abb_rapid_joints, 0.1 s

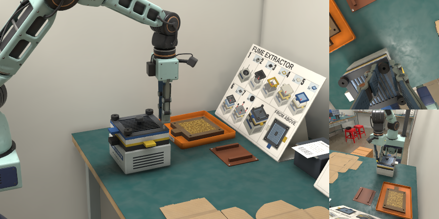R joints 31 33 42 94 -25 62 -153, 543 -2 174, 1 0 -100, -16 -99 0, 25. Torso joints 325. Base. Camera -48 -1366 806, 37 85 -38, 92 -39 1
MoveAbsJ [30.5,33.0,42.1,94.0,-24.5,62.2,-152.5], vmax, fine, tool0;
g_MoveTo 24.6;
Set_torso [324.9];
Set_base [0.0,0.0,0.0];

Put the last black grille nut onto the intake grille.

MoveAbsJ [30.5,33.5,41.9,94.3,-24.8,61.7,-152.8], vmax, fine, tool0;
g_MoveTo 16.4;
Set_base [-0.1,-0.1,0.0];
